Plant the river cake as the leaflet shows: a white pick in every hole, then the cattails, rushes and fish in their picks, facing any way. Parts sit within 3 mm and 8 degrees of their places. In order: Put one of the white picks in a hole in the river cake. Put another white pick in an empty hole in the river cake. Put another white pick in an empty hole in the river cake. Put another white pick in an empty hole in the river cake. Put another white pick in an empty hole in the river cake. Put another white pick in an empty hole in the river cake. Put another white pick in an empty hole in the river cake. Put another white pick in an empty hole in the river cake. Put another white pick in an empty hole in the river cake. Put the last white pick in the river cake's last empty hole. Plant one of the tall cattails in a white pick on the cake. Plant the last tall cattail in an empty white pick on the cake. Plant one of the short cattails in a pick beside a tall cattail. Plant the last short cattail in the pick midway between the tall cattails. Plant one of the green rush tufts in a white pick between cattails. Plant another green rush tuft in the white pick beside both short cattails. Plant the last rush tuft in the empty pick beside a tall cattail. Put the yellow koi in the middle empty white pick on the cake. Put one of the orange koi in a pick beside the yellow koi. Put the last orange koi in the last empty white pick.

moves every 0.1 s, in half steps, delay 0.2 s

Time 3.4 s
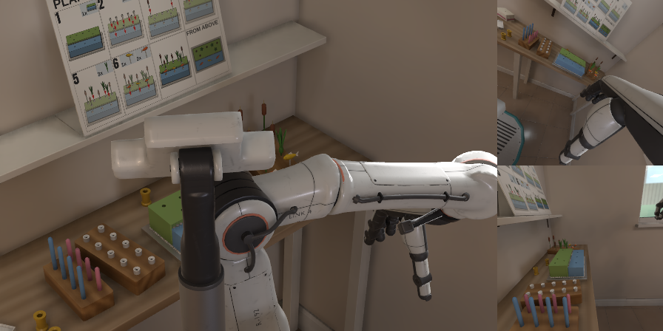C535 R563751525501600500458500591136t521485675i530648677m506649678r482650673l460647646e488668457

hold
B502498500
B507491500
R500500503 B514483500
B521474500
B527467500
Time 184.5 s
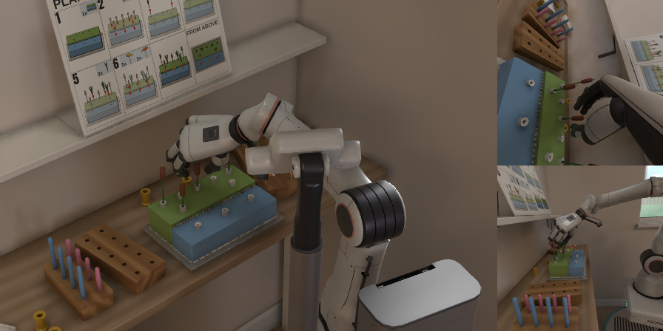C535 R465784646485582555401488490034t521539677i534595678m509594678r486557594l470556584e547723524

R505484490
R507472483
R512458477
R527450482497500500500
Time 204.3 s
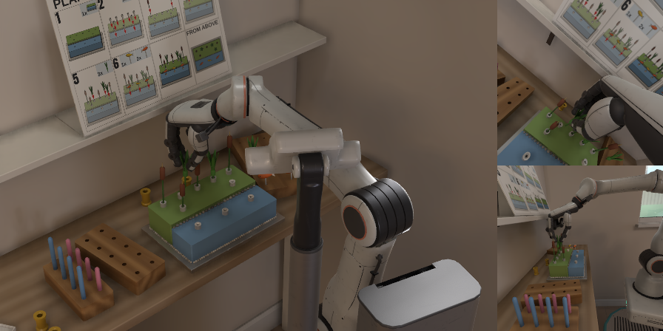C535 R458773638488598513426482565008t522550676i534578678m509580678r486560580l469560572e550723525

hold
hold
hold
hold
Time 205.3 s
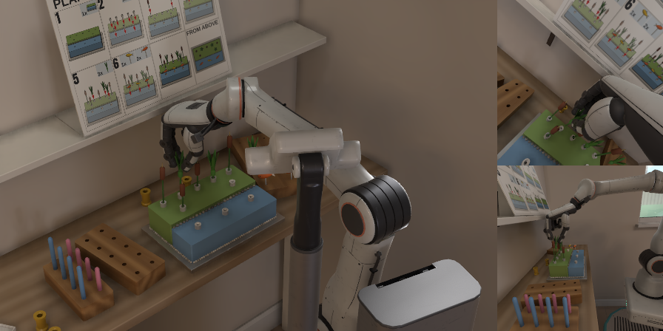C535 R456774639487598514427481565008t522550676i534578678m509580678r486560580l469560572e549723526

R503502495494500500500
R503502492493500501500
R503504495
R502508499
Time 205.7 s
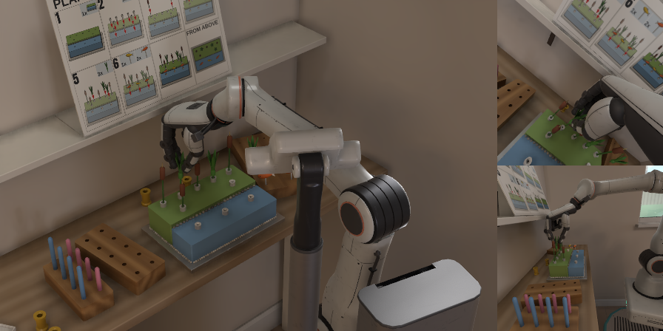C535 R456774638487599511426483566008t522550676i534578678m509580678r486560580l469560572e549722527

R501510502
R500510503
R500510503
R500510503497500500500
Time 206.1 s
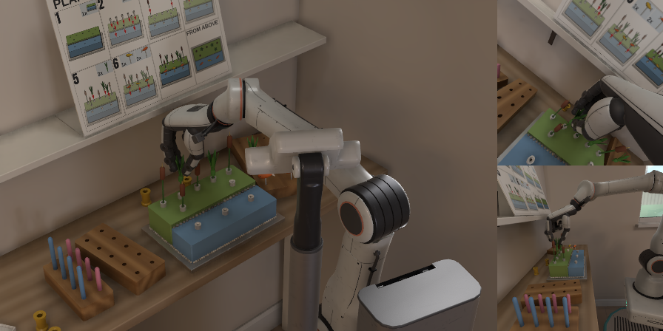C535 R456776638487599510427484566008t522550676i534578678m509580678r486560580l469560572e549722527

R500510503
R498510504499500498500
R498510504497500497500
R498510504497500497500
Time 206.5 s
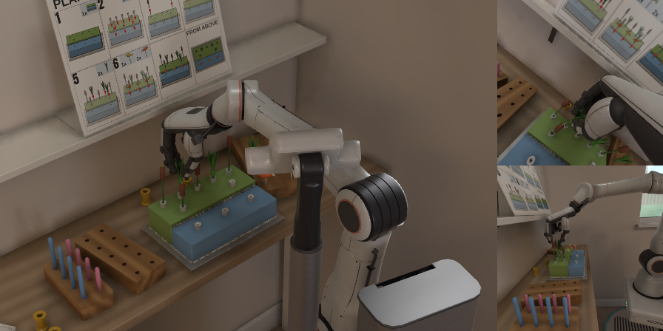C535 R456779638487599508426485566008t522550676i534578678m509580678r486560580l469560572e548722528

R498510501497500497500
R498508501497500497500
R497508503
R500510503499500498500
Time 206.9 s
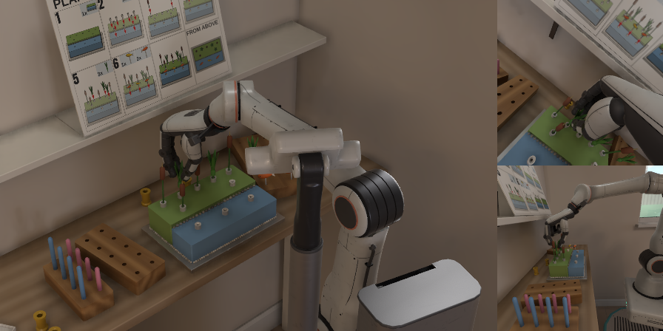C535 R455781639490599506426488566008t522550676i534578678m509580678r486560580l469560572e547722530

R500510503
R500510503497500500500
R500506500
hold
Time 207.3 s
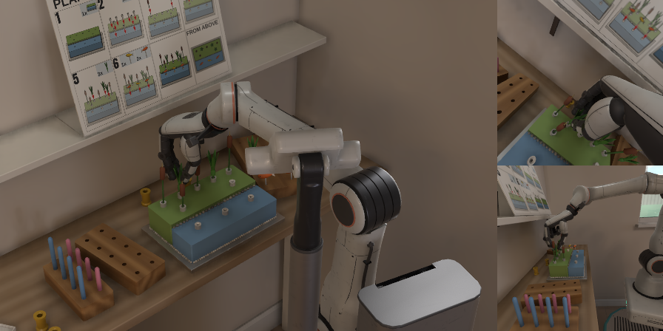C535 R455783639491599505426490566008t522550676i534578678m509581678r486560580l469560572e546722532

R502500499
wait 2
Rt500504499i499497499m500497499
Rt500499500i500499500m500499500
Ri500501500m500501500
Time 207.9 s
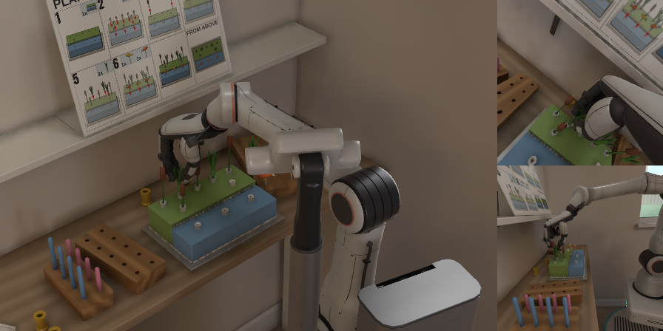C535 R455784639491600504426491567008t522550676i534578678m509580678r486560580l469560572e545722532

Rt500499500i500502500m500502500
Rt500499500i500503500m500503500
Rt500497500i500503500m500503500
Rt500491500i500512500m500509500r500500504l501498504
Rt500490500i500513500m500511500r500498505l500498504
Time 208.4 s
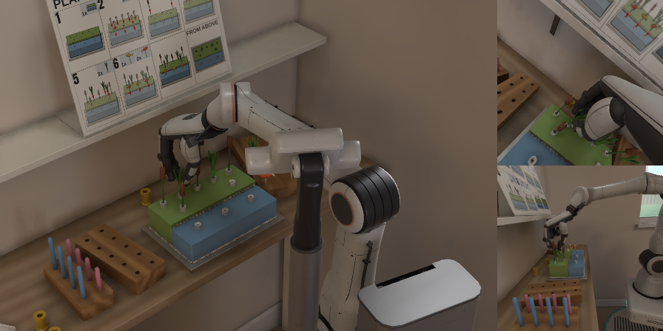C535 R455784639491600504426491567012t521548676i534581678m509583678r486560580l469560572e545722532

Rt500494500r500496506l501497508
Rr500498508l500499505
Rl500500505
Ri499500500r500501505l500500502
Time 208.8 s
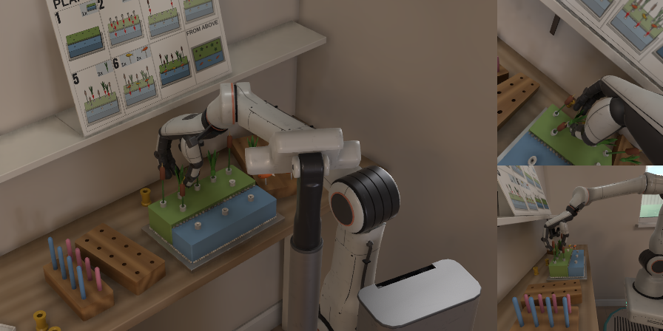C535 R455784639491600504426491567034t521539676i534593678m509593678r486558585l469557577e545722532

Rr500500503l500500502
Rr500500503l501500502
Rl501500502
R501496502l501499501
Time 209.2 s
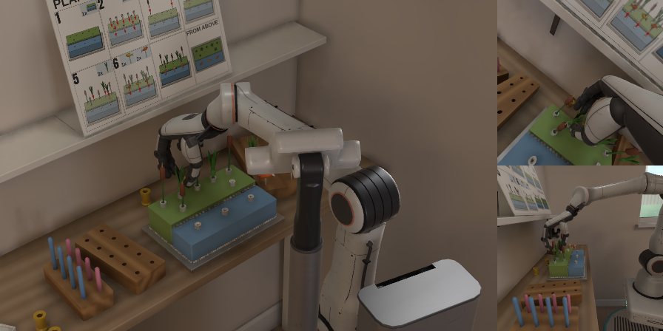C535 R455784639491600504426491567034t521539676i533594678m509594678r486557593l469557583e545722532

Rl500499501
R502496499l500499501
R502492499503500500500
R503486497505500503500
R505478496509500508500
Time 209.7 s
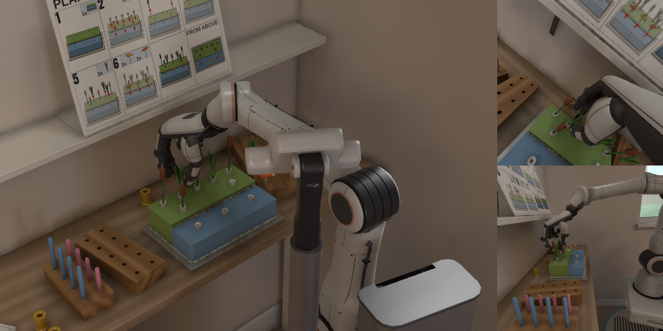C535 R455784639491600504426491567034t521539676i533594678m509594678r486557594l469556584e545722532

R505470496513500512500
R517462496515502514500
R540454494513508512500
R567458495505516509500
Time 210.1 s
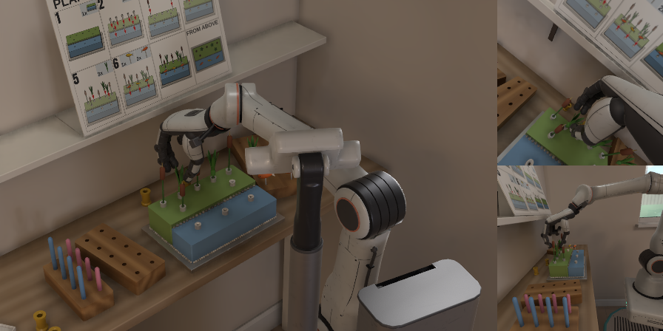C535 R455779639486598511427482566034t521539676i533594678m509594678r486557594l469555585e548722528

R588470498498524504500
R597482506494530502500
R600488514490534501500
R593494528489536499500
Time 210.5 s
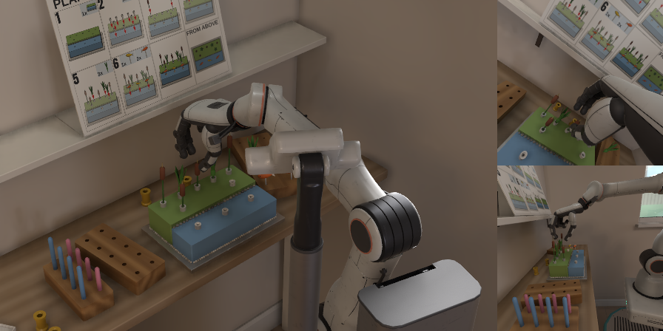C535 R468771639480596518436474572034t521539676i533594678m509595678r486557594l469555585e553725516

R584502539490536498500
R573508548492536499500
R563514557492536499500
R552520566490536498500
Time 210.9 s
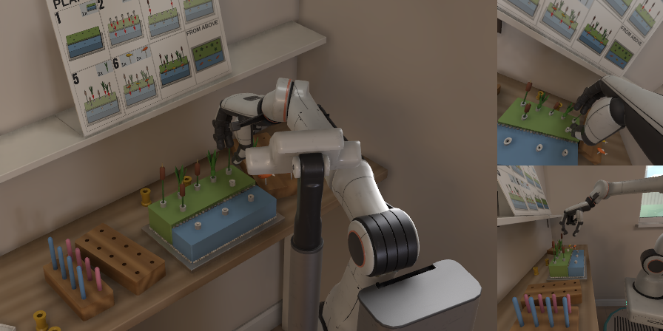C535 R487769644482597516457478588034t521539676i533594678m509594678r486557594l469555585e550727510

R540524574490536498500
R530526580493536498500
R521530585494536500500
R512534590494536500500
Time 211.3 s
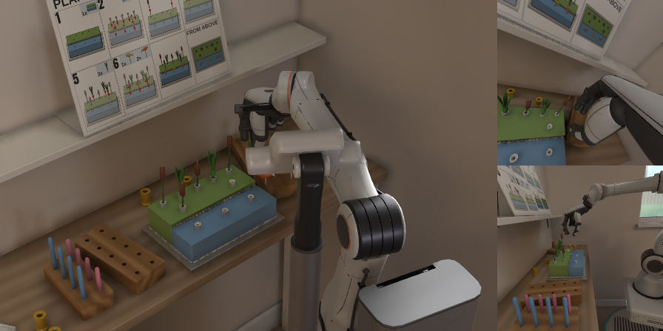C535 R499773658485598513482484597034t521539676i533594678m509594678r486557594l469555585e546724519

R503538595494534500500
R495538589494530500500
R489534576497524500500
R487524556500516500500
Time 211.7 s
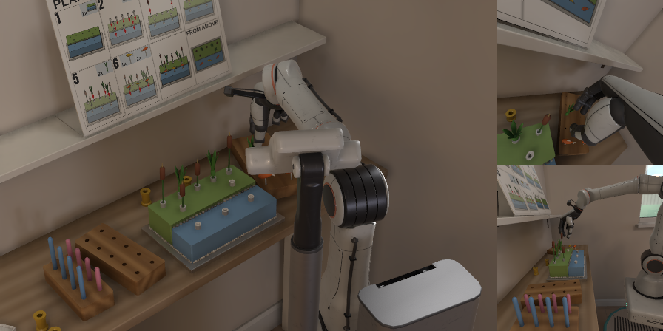C535 R502780677486599510508491599034t521539676i533594678m509594678r486557594l469555585e541721538

R490518538502510499500
R493512522502506499500
hold
hold
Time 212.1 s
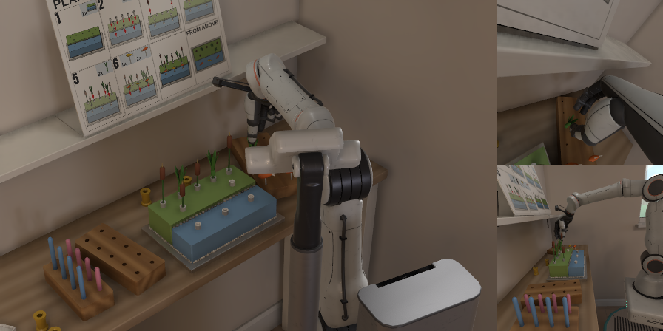C535 R499786690488599509521494598034t521539676i533594678m509595678r486557594l469555585e537722552

hold
hold
hold
hold
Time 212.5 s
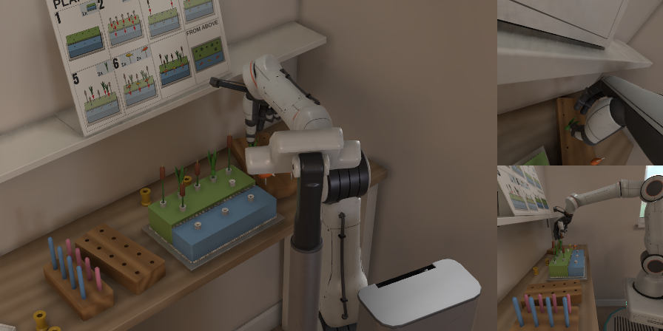C535 R499787691488599510522493597034t521539676i533594678m509595678r486557594l469555585e536722553

R499498498
hold
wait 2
R502516496
R502532493
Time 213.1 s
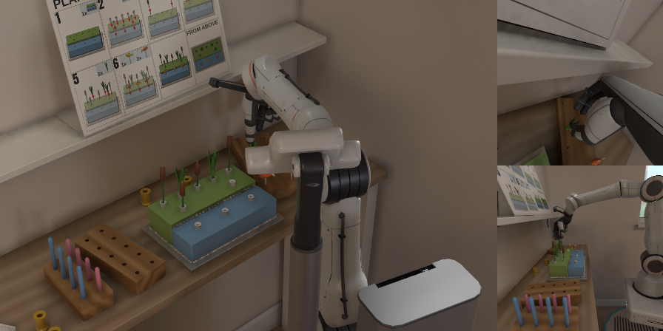C535 R498787691488599510522493597034t521539676i533594678m509595678r486557594l469555585e536722553

R500540494
R500538497
R500530497
R502518499
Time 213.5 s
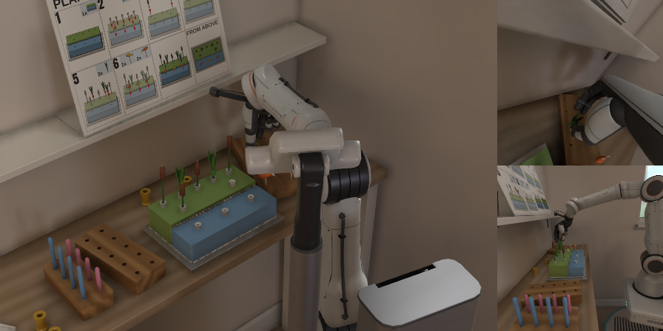C535 R498793690488599510522493597034t521539676i533594678m509595678r486557594l469555585e536722553

R502506499
hold
hold
hold
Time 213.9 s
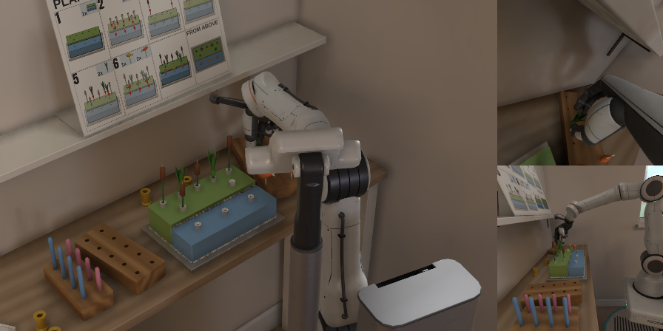C535 R498797690488599510522493597034t521539676i533594678m509595678r486557594l469555585e536722553

Rt500504500i500494500m500495500
hold
Ri500494500m500495500
Rt500503501i500494500m500495500
Ri500494500m500495500
Rt500504500i500494500m500495500
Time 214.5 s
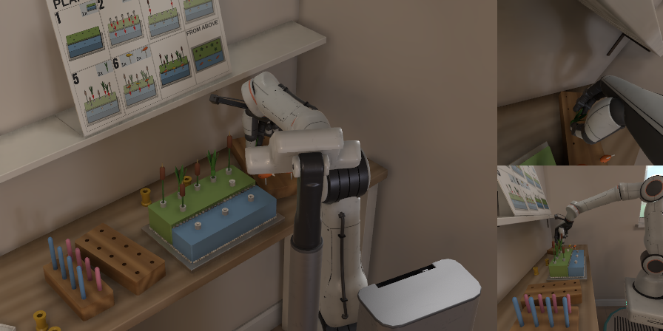C535 R498797690488599510522493597025t521543676i533588678m509590678r486557594l469555585e536722553

Rt500506500i500494500m500495500
Rt500506500i500494500m500495500
Rt500505500i500494500m500495500
Rt500502499i500497499m500499499
